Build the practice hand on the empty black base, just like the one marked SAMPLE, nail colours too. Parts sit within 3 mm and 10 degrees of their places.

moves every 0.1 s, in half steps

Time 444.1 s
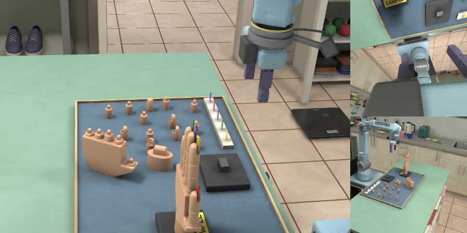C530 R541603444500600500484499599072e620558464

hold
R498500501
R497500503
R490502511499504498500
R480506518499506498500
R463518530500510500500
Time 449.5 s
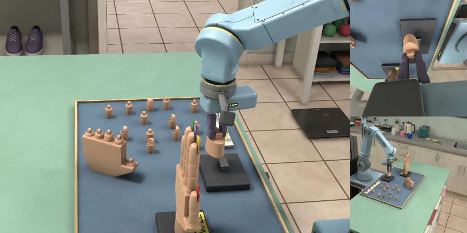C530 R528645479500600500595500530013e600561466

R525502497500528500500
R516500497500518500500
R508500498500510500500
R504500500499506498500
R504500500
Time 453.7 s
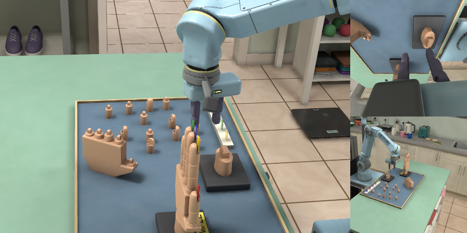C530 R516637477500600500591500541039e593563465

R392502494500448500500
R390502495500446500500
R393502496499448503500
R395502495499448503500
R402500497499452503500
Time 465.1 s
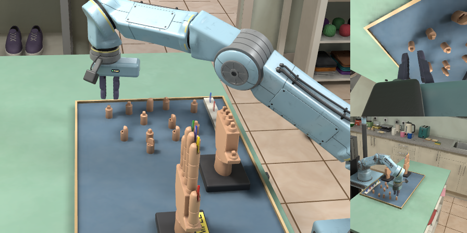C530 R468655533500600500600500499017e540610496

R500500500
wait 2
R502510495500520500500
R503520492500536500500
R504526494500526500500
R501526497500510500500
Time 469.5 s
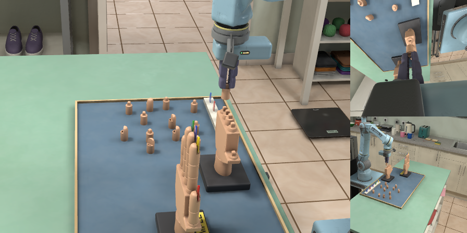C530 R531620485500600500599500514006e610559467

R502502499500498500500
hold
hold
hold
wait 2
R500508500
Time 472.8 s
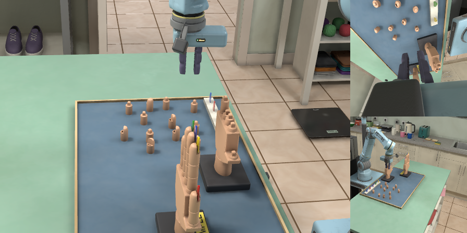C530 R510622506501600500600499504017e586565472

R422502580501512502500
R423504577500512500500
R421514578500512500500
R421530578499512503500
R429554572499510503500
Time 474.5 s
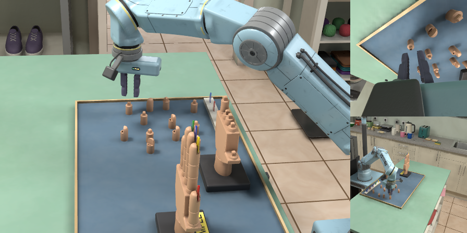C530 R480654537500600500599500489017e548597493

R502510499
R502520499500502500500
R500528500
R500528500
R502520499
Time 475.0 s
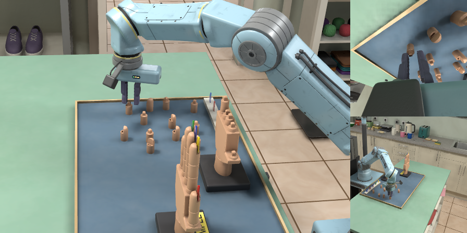C530 R480660537500600500599500488017e547597493

R503510501
R503502501
hold
hold
R500500500500500500483
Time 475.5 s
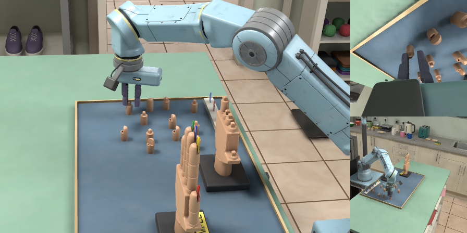C530 R480661537500600500599500488017e548597492

hold
hold
hold
hold
hold
R500498500
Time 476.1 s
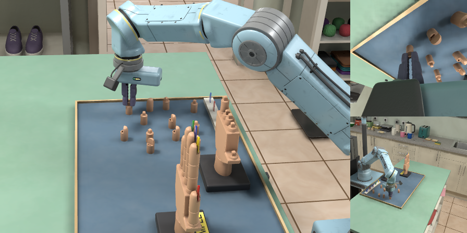C530 R480661537500600500599500488006e548597492

R500492500
R500476500
R500458500
R500434500
R502416499
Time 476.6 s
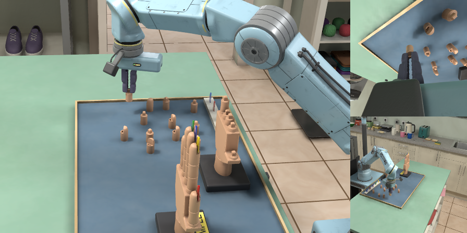C530 R480652537500600500599500488006e549596493

R506400495
R512394488500498500500
R524396471500494500500
R541402455500492500500
R559416436500492500500
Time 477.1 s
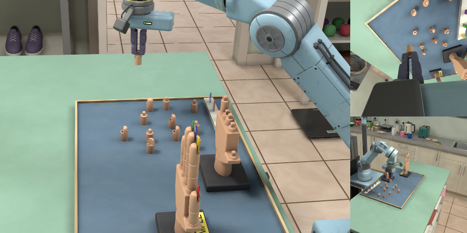C530 R487622529499600500600501492006e555589490

R570438426499490498500
R573460420499488498500
R574478418502488499500
R574492418502490499500
R576498417499490498500
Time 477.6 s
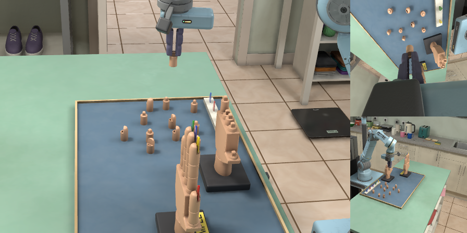C530 R507615508499600501600501502006e578569474

R575498419499488498500
R575498419499488498500
R575500419500488500500
R572502426500490500500
R558506438499492498500
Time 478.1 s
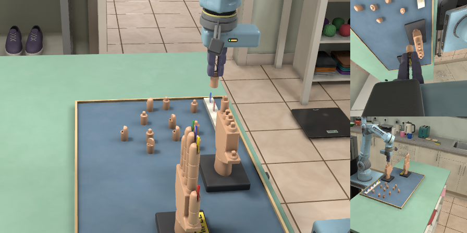C530 R527615486499600500599501512006e604560467

R541512455499494498500
R524516471
R515514484500498500500
R507512492500498500500
R503508497
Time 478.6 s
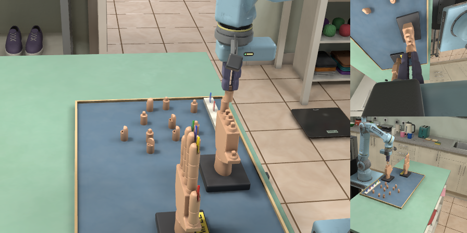C530 R532619481500600500599500515006e612559467

R501504497
hold
hold
R500500500
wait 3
R500508500
R500516500
R500520500
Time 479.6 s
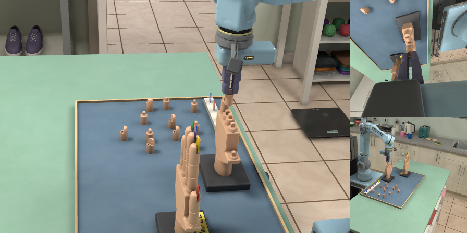C530 R532621480500600500599500515006e612559467

R500518500
R500514500
R500512500
R500516500
R500518500
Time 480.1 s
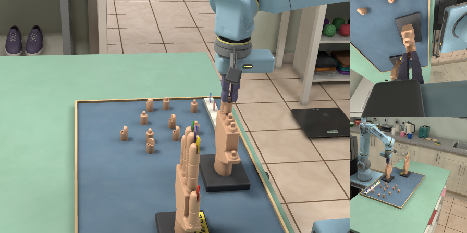C530 R532624480500600500599500515006e611559467

hold
R500504500
hold
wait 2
R500502500500500500510
R500502500500500500508
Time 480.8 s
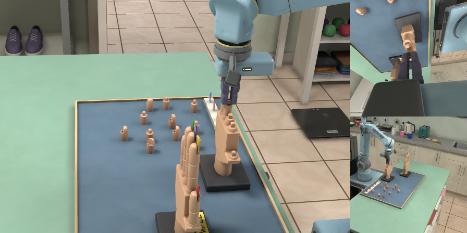C530 R532626480500600500599500515008e611559467

hold
hold
hold
hold
R497490499
R496480500
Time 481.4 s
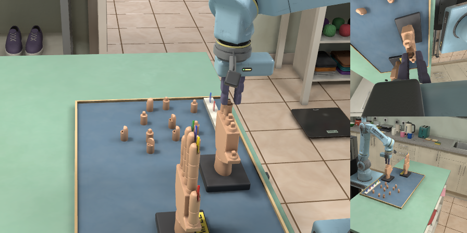C530 R532625480500600500599500515014e611559467

R493474508
R489474518500500500503
R479484536
R469502554
R461526568
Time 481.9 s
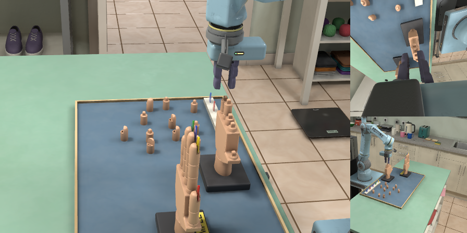C530 R527621488500600500599500515017e606559467

R460546571
R467570561
R474588545
R485598525
R494596511
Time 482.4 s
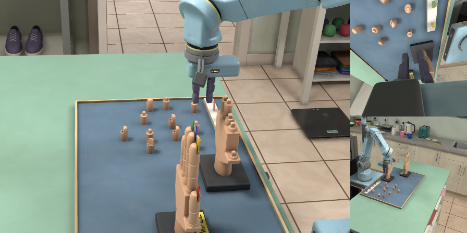C530 R519640501500600500599500515017e590564470

R501578502e474510510
R500560500
R500536500
R499520498
R500508500
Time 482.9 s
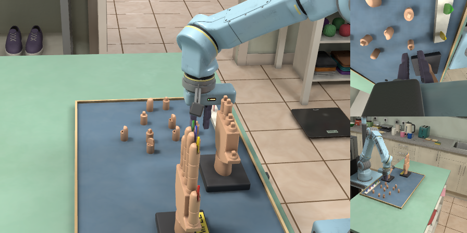C530 R519654502500600500599500515017e585565471

hold
hold
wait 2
R501510497500494500500
R503520497500492500500
R503528497500494500500
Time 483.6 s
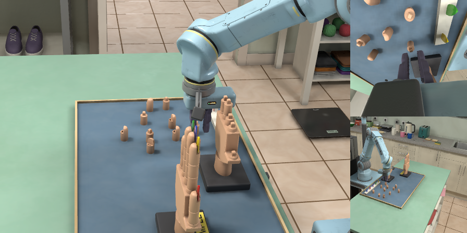C530 R520657501500600500598500518017e584566471

R502528499
R503520501
R503508501
R502502499
hold
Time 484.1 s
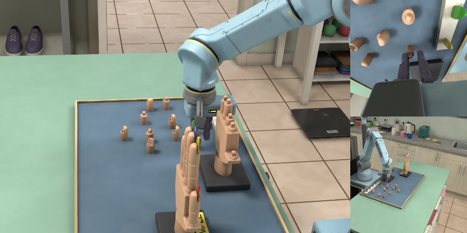C530 R520661501500600500598500519017e583566472

R500500500500500500483
hold
hold
hold
hold
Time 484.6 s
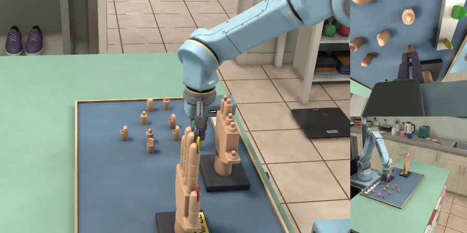C530 R520661501500600500598500519006e583566472

hold
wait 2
R500496500
R500490500
R500474500
R502456499
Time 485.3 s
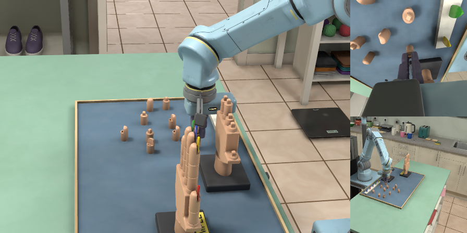C530 R520658501500600500598500519006e584566472

R502432499
R498414496
R494402483
R490398465
R489402437499502498500
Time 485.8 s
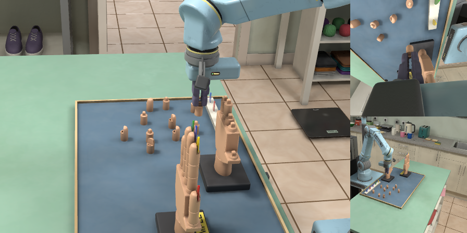C530 R519635497500600500598500519006e593563469

R492416416
R506440403500502500500
R524462403500502500500
R543480410500502500500
R556494421500502500500
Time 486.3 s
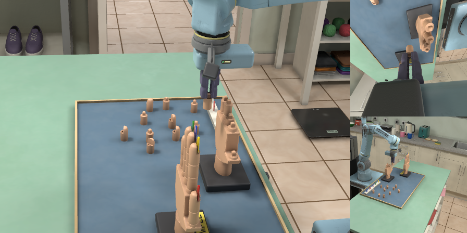C530 R523620473500600500599500517006e603560465

R561508437500502500500
R556522455
R535536475499502498500
R517544490
R504538498
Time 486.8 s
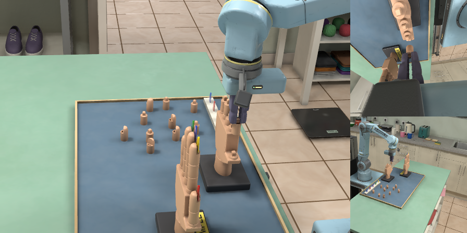C530 R534627463500600500599500515006e614558465

R502526499
R502514499
R500508500
R500504500
hold
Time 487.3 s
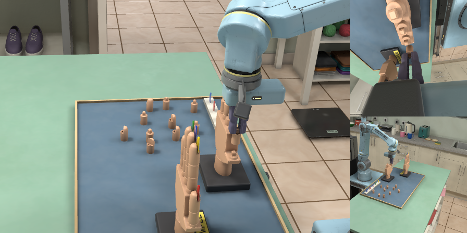C530 R535631463500600500599500515006e613558465

R500502500
hold
hold
hold
hold
R500508500
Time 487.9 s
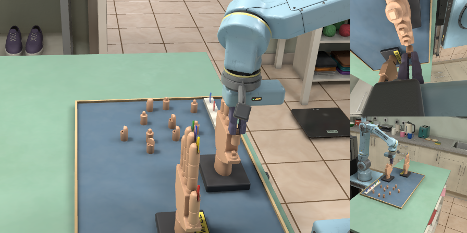C530 R535632463500600500599500515006e613558465

R500516500
R498518501
R498516501
R500514500
R500512500
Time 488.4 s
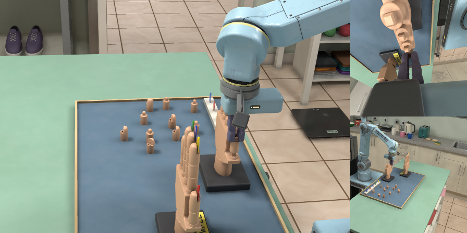C530 R535636463500600500599500515006e612558465

R500512500
R500514500
hold
hold
hold
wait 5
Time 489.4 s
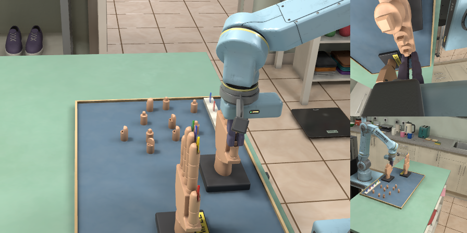C530 R535638463500600500599500515006e611559464

R500500500500500500510
R500500500500500500508
hold
hold
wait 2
R498494501
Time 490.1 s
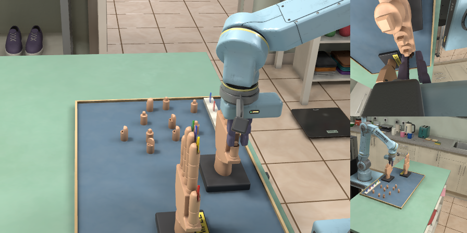C530 R535638463500600500599500515014e611559464

R496482500
R496464500
R495450502500504500500
R490452511500518500500
R479466521500532500500
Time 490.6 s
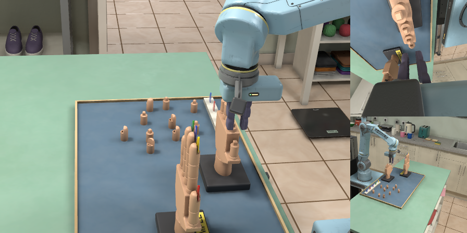C530 R533628464500600500600500510014e612558465

R464482532500552500500
R454496543500570500511
R444502554500584500500
R441504558500590500500
R438512557500592500500
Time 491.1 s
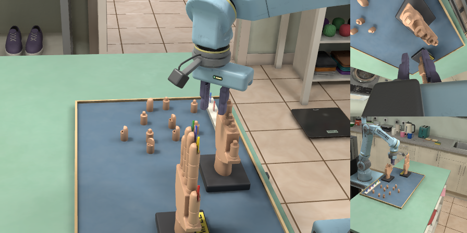C530 R520626476500600500584500446025e600561465

R439526559500594500500
R437550560502594499500
R441568558503592501500
R442582555501588502500
R445584552501582502500
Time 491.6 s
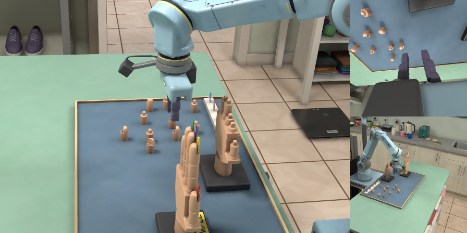C530 R504640491500600500514500401025e578568465

R456576542500566500500
R469556529500546500500
R483534516501528502500
R491520509501516502500
R496508502
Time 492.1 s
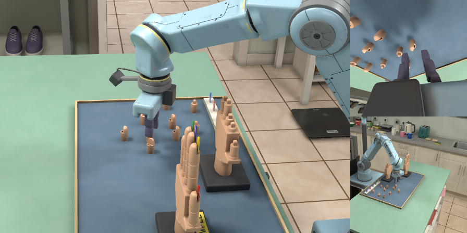C530 R497654499500600500473500404025e566576465

R498504501500502500500
hold
hold
hold
R498508501500498500500
R496520502500496500500
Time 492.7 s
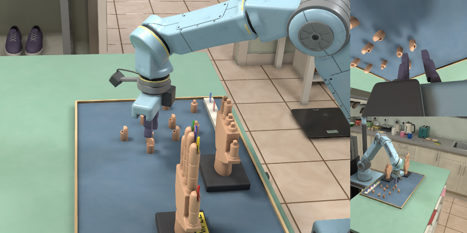C530 R496655499500600500473500404025e565576465

R496534500
R497540499
R500538500
R500530500
R499518498
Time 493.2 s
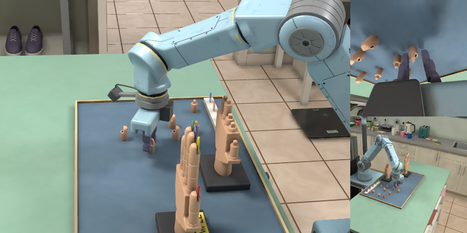C530 R496664499500600500474500404025e561579465

hold
R499502498
R499500498500500500475
hold
R500500500
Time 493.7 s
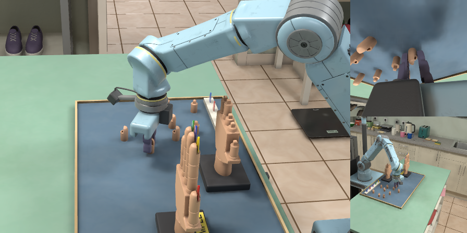C530 R495665499500600500474500404016e561579465

hold
hold
hold
R500498500
R502492499500498500500
R505478496500492500500
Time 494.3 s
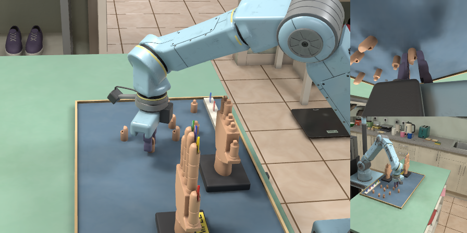C530 R496664499500600500475500403016e561579465

R509462491500484500500
R519440480500466500500
R532422470500446500500
R544406458500426500500
R552400450500410500500
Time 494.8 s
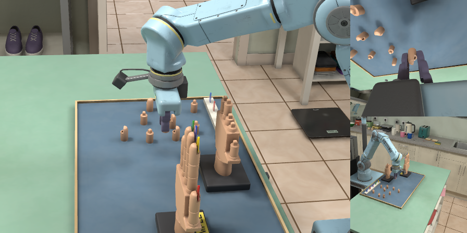C530 R504644491500600500523501403016e575570464

R556402446500404500500
R557412447499404498500
R558430445499400498500
R556450446499402498500
R556470446500400500500
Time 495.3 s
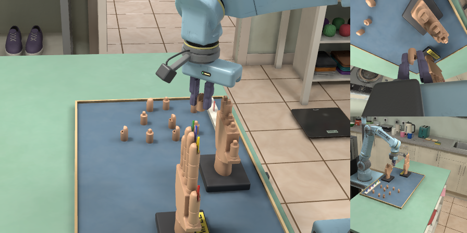C530 R519625476500600500591500459016e597561465

R558484445500400500500
R555494446499404498500
R550502451499412498500
R540512462500430500500
R529520471500450500500
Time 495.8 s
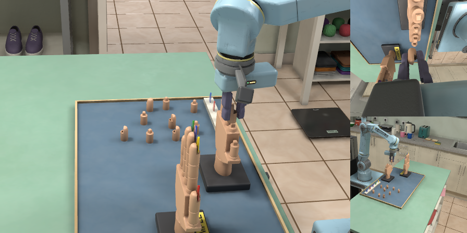C530 R532625463499600500593500536016e611559465

R516520482500470500500
R509516491500484500500
R505512498500492500500
R501508497500496500500
R501504497500498500500
